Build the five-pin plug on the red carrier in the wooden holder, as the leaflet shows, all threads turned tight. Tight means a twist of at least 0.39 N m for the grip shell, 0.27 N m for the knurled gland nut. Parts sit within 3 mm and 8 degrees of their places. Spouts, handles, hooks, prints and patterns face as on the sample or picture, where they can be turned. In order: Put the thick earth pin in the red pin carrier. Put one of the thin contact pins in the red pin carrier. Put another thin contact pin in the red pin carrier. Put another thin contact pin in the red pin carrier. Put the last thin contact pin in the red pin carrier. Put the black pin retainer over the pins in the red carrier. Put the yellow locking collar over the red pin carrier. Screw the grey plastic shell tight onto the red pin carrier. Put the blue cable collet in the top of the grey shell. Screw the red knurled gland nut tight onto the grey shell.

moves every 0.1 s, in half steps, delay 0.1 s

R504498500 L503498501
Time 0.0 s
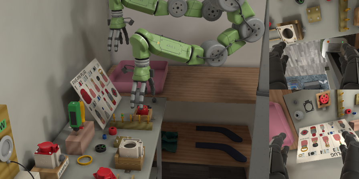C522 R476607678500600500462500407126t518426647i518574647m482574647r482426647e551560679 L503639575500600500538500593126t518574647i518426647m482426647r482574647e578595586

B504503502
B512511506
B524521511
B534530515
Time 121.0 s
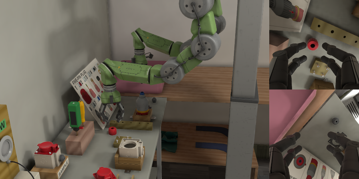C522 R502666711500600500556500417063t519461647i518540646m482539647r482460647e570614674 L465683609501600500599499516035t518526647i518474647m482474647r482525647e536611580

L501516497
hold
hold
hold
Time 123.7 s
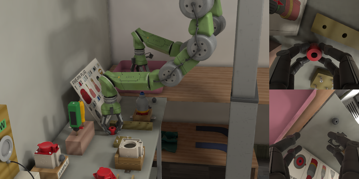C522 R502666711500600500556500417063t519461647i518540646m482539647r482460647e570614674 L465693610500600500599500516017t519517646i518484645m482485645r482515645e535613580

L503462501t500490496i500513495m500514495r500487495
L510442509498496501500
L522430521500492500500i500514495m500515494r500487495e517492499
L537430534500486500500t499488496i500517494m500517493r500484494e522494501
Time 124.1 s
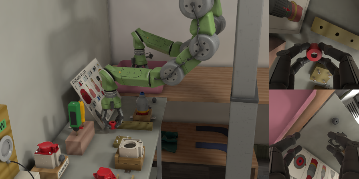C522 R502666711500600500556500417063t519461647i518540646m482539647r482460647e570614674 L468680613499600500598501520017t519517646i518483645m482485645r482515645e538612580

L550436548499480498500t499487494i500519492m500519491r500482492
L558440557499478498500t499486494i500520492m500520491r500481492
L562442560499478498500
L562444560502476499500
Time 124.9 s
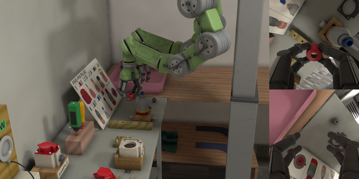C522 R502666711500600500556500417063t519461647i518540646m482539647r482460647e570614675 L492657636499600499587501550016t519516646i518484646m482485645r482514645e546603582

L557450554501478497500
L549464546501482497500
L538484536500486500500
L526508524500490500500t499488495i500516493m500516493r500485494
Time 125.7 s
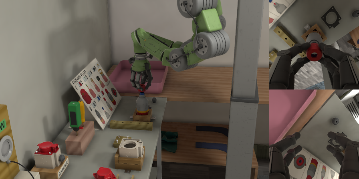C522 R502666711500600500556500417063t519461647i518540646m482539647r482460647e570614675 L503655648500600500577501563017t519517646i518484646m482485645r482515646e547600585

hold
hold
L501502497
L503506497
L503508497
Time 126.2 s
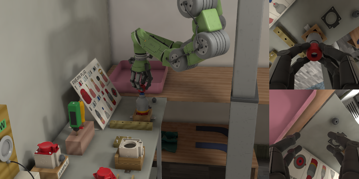C522 R503666711500600500556500417063t519461647i518540646m482539647r482460647e570614674 L503655648500600500577501563017t519517646i518484646m482485645r482515646e547600585

Re498498501 L501510497e498512501
L501512497
L502510499
L502510499
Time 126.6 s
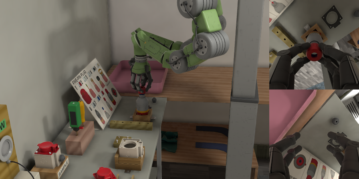C522 R502666711500600500556500417063t519461647i518540646m482539647r482460647e570614675 L503657648500600500577501563017t519517646i518484646m482485645r482515646e547602585

L502510499
L501510497
L501510497
L501512497
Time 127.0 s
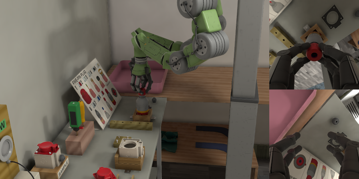C522 R502666711500600500556500417063t519461647i518540646m482539647r482460647e570614674 L503660648500600500577500563017t519517646i518484646m482485645r482515646e548603585

L502510499
L502508499
Lt500489496m501514495r501487495
Lt500488496i501516494m501517494r501485494
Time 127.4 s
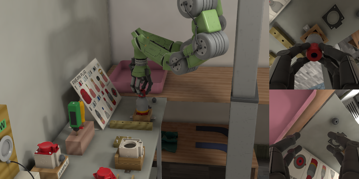C522 R503666711500600500556500417063t519461647i518540646m482539647r482460647e570614674 L503661648499600500577501563017t519517646i518484646m482485645r482515645e548603585

L501500497t500486494i501518492m501519492r501482492
hold
L502500499
Li501518493m501518492r501483493
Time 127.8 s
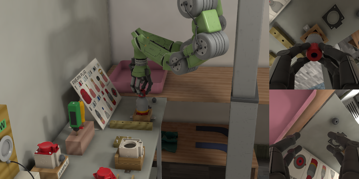C522 R502666711500600500556500417063t519461647i518540646m482539647r482460647e570614675 L503661648500600500577501563016t519516645i518484645m482486645r482514645e548603585

hold
hold
L503500497500544500500t499491497i501513496m501513495r501489496
L503500497500590500500m501513495r501489496
L501500497499610498500t499490496i501514494m501514494r501487495
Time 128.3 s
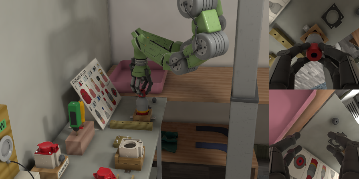C522 R502666711500600500556500417063t519461647i518540646m482539647r482460647e570614675 L503661648499600500593500536017t519516646i518484646m482485646r482515645e548604584

L502500499499610498500t499488495i501517493m501516493r501485494
L502500499500610500500t499486495i501519492m501519492r501482493
L504500498500610500500t499486494i501520492m501520491r501481492
Re498498501 L503500497500610500500i501519492m501520491r501482492e499520503
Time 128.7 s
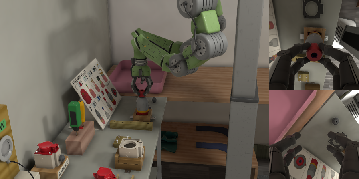C522 R502666711500600500556500417063t519461647i518540646m482539647r482460647e570614674 L503661648500600500594500466016t519516646i518484646m482485646r482514645e547606585

L501500497498610501500i501520492m501520491r501482492
L502500499498610501500
L502500499500610500500i501520491m501519491r501482492
L501500497500610500500
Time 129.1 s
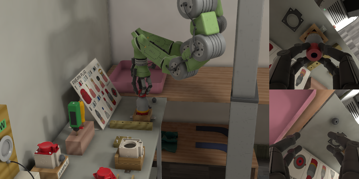C522 R503666711500600500556500417063t519461647i518540646m482539647r482460647e570614674 L503661648499600499540500408016t519516646i518484646m482486646r482514645e547610585

L501500497500610500500
L502500499498610501500i501519492m501519492r501482492
L501500497498610501500
L501500497500610500500
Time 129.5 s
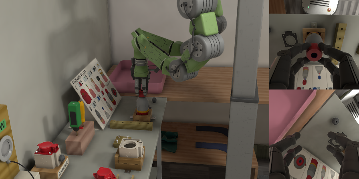C522 R502666711500600500556500417063t519461647i518540646m482539647r482460647e570614674 L503661648499600500452499413016t519516646i518484645m482486645r482514645e547612585

L503500497499610498500
L503500497498610501500
L501500497498610501500i501519492m501519491r501482492
L501500497500610500500i501519492m501519491r501482492
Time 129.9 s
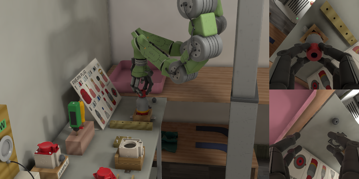C522 R502666711500600500556500417063t519461647i518540646m482539647r482460647e570614674 L503661648499600500403499475016t519516646i518484645m482486645r482514645e547614586

L501500497500610500500i501519492m501519492r501482492
L501500497500610500500i501519492m501519492r501482492
L501500497498610501500i501519492m501519492r501482492
L501500497500610500500i501519492m501519492r501482492
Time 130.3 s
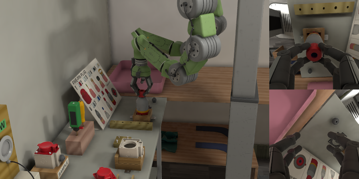C522 R502666711500600500556500417063t519461647i518540646m482539647r482460647e570614674 L503661648500600500415500553016t519516646i518484645m482486645r482514645e547616586

L501500497500610500500i501519492m501519492r501482492
L501500497500610500500i501519492m501519492r501482492
L503500497500608500500t499486494i501519492m501519492r501482492
L501500497500608500500i501519492m501519492r501482492
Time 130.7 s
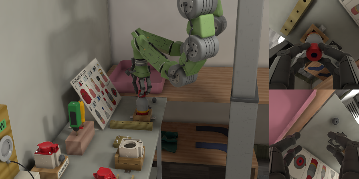C522 R502666711500600500556500417063t519461647i518540646m482539647r482460647e570614674 L503662648500600500480500598016t519516646i518484645m482486645r482514645e546618586

L501500497500602500500i501519492m501519491r501482492
L501500497500566500500i501519492m501519491r501482492
Li501519492m501519491r501482492
L501500497500504500500t499488495i502516494m502516493r502485494
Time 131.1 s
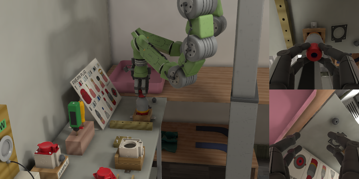C522 R502666711500600500556500417063t519461647i518540646m482539647r482460647e570614674 L503662648500600500529500596016t519516646i518484645m482486645r482514645e546619587

Lt499491496i502512495m502512495r502489495
Li502513495m502513495r502489495
Lt499492497i501510496m501511496r501490496
Lt500497499i500504499m500504499r500496499
L502498499500498500500t501500500i500499500m500499500r500499500
Lt500501500i500499500m500499500r500501500
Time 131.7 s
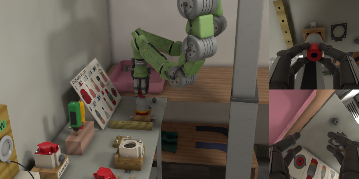C522 R502666711500600500556500417063t519461647i518540646m482539647r482460647e570614674 L503662648500600500529500596018t519517646i518483646m482485646r482516646e546619587

L501500497500496500500t500501500i500498500m500499500r500501500
L501500497501492502500t499502500i500498500m500498500r500502500
L501500497501482502500t500506500i500494500m500493500r500507500
L502500499500446500500t499508500i500492500m500491500r500510500
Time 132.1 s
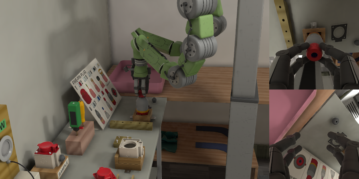C522 R502666711500600500556500417063t519461647i518540646m482539647r482460647e570614674 L503662648500600500524500597022t519519646i518481646m482483646r482517646e546619586

L502498499500410500500i500492500r500511500
L502498499500394500500t500502501i500497501r500505501
L501498497500390500500r500501501
L501498497501390502500m500500501
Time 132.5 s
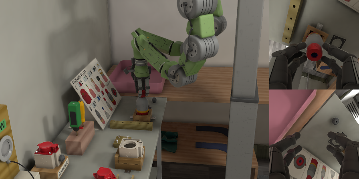C522 R502666711500600500556500417063t519461647i518540646m482539647r482460647e570614674 L503662648500600500451500587036t519526647i518474647m482474646r482527646e546617586

L501498497501390502500e501496497
L502498499502390499500r500499500
L502500499502388499500
L502500499500388500500
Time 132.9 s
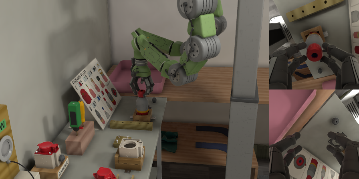C522 R502666711500600500556500417063t519461647i518540646m482539647r482460647e570614674 L503662648500600500403500524035t519526647i518474647m482475647r482526647e547615586

L501498497500390500500
L502498499500390500500
L501498497500390500500
L502498499501390502500e500492500
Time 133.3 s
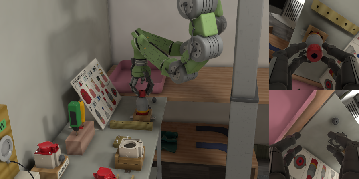C522 R502666711500600500556500417063t519461647i518540646m482539647r482460647e570614674 L503661648500600500411500454035t519526647i518474647m482475647r482526647e547612585

L501500497501390502500
L502500499500388500500
L502498499502390499500
L501498497503390501500
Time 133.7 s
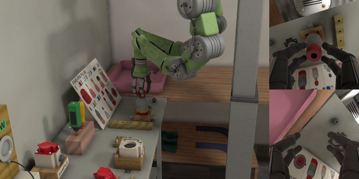C522 R502666711500600500556500417063t519461647i518540646m482539647r482460647e570614674 L503662648500600499483499402035t519526647i518474647m482475647r482526647e547609585

L501498497501390502500
L502498499500390500500e498490501
L502498499500388500500
L501500497500388500500
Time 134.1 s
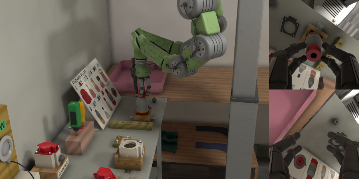C522 R502666711500600500556500417063t519461647i518540646m482539647r482460647e570614674 L503661648500600499560499420035t519526647i518474647m482475647r482526647e547607585

L501500497503390501500
L501498497503390501500
L501498497500390500500
L502498499500390500500e498488501
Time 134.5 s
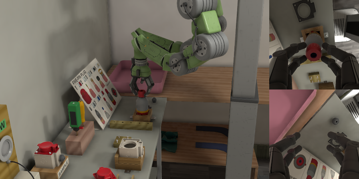C522 R502666711500600500556500417063t519461647i518540646m482539647r482460647e570614674 L503661648500600499599500489035t519526647i518474647m482475647r482526647e547603585

L502498499501390502500
L502498499501388502500
L501498497500388500500
L503500497502390499500e500490500
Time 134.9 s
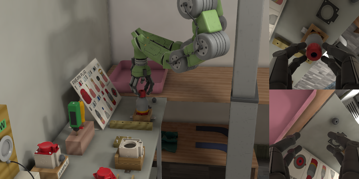C522 R502666711500600500556500417063t519461647i518540646m482539647r482460647e570614674 L503661648500600499582501558035t519526647i518474647m482475647r482526647e547600585

L502498499503398501500
L502498499501436502500
L501498497500476500500
L502500499500496500500
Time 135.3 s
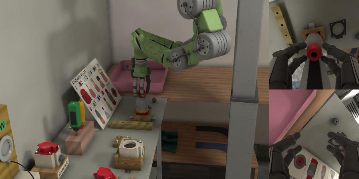C522 R502666711500600500556500417063t519461647i518540646m482539647r482460647e570614674 L503661648500600500536500593035t519526647i518474647m482475647r482526647e548598584

hold
Lt500496500i500503500m500504500r500497500
L501498497t500494500i500509500m500506500r500491500
L501498497500502500500t500494500i500505500r500490500
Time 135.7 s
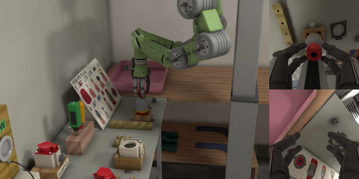C522 R502666711500600500556500417063t519461647i518540646m482539647r482460647e570614674 L503661648500600500535500594032t519524647i518476647m482476647r482524647e548598584

L501498497500504500500t500494500i500506500m500506500r500495500
L502498499500514500500t500497500i500502500m500503500
L501500497500550500500t500493498i500510497m500509497r500492497
L501500497500590500500t500491496i500515495m500513495r500487495
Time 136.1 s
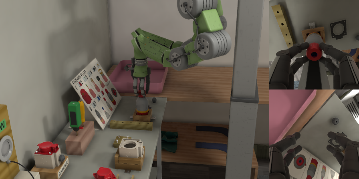C522 R502666711500600500556500417063t519461647i518540646m482539647r482460647e570614674 L503661648500600500544500590021t519518647i518481647m482482647r482518647e548599584

L501500497500608500500i500512496m500510496
Re498498501 L502498499500612500500t499492496i500513495m500511496r500487495e499520503
L502498499500612500500t499491496i500515494m500512495r500485494
L500498500500612500500t499489496i500517493m500515494r500483493
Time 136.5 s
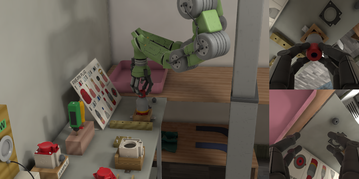C522 R502666711500600500556500417063t519461647i518540646m482539647r482460647e570614674 L503661648500600500597500522016t519516646i518484646m482485646r482515646e547603585

L500498500500612500500t500488495i500519492m500517493r500481492
L502498499500612500500t500486494i500521490m500519491r500479490
L502498499500612500500
L502498499500612500500r500480491
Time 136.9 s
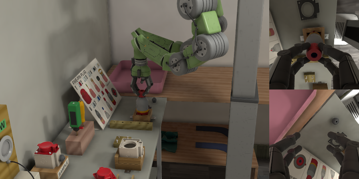C522 R502666711500600500556500417063t519461647i518540646m482539647r482460647e570613674 L503662648500600500582500443015t519515646i518484646m482486645r482515646e547605585

L502498499500612500500m500518492
L502498499500612500500
L502496499498612501500
L502496499498612501500
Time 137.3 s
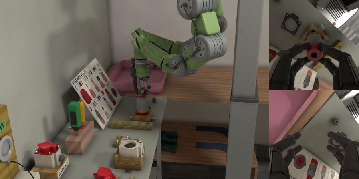C522 R502666711500600500556500417063t519461647i518540646m482539647r482460647e570613674 L503662648500600500524500403014t519515646i518484646m482486645r482515646e547608585

L504498498500612500500
L504498498500612500500
L502498499500612500500
L501498497500612500500
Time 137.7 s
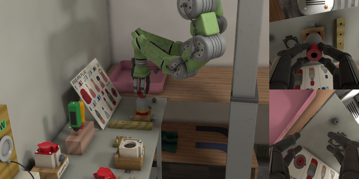C522 R502666711500600500556500417063t519461647i518540646m482539647r482460647e570613674 L503662648499600500445499417014t519515646i518484646m482486645r482515646e547610585

L501496497500612500500
L504496498498612501500
L503498497498612501500
L501498497500612500500
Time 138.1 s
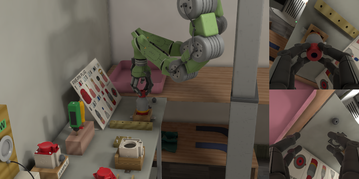C522 R502666711500600500556500417063t519461647i518540646m482539647r482460647e570613674 L504662648499600500401499484014t519515646i518484646m482486645r482515646e547613585

L501498497500612500500
L501498497500612500500
L501496497500612500500
L501496497500612500500
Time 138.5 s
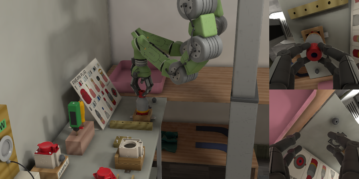C522 R502666711500600500556500417063t519461647i518540646m482539647r482460647e570613674 L503662648500600500422500562014t519515646i518484646m482486645r482515646e547615586

L501498497498612501500
L503498497498610501500
L502496499500598500500
L501498497500584500500
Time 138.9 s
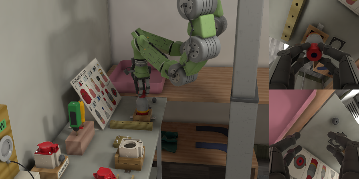C522 R502666711500600500556500417063t519461647i518540646m482539647r482460647e570613674 L503662648500600500491500600014t519515646i518484646m482486645r482515646e546617586

L501496497500570500500
L501496497500544500500t499490496i501518493m501514495r501483493
Lt499492497i501515494m501511496r501486494
Li501515494m501511496r501486494
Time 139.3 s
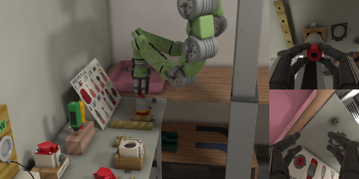C522 R502666711500600500556500417063t519461647i518540646m482539647r482460647e570613674 L503662648500600500533500595015t519515646i518484646m482485646r482515646e546620587

Li501515494
Lt499494498i501511496m501508497r500490496
Lt500498499i500503499m500502499r500497499
L502498499500498500500t500501500i500499500m500499500r500501500
L502498499500496500500t500501500i500499500m500499500r500501500
L502498499500496500500t500502500i500498500m500498500r500502500
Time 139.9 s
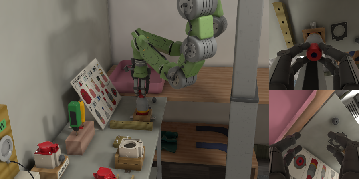C522 R502666711500600500556500417063t519461647i518540646m482539647r482460647e570613674 L503662648500600500531500595018t519517646i518482646m482484646r482517646e546620587

L502498499500492500500t500502500i500498500m500498500r500502500
L502498499500480500500t500506500i500493500m500493500r500506500
L503498497501442502500t500507500i500492500m500491500r500507500
L503500497501408502500i500494500
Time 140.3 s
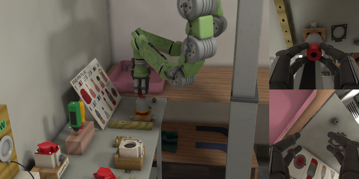C522 R502666711500600500556500417063t519461647i518540646m482539647r482460647e570613674 L503661648500600500519500598027t519521646i518478646m482480646r482520646e546619587

L501500497500394500500t499503500m500496500
L502498499502390499500
L501498497500388500500
L501500497500388500500
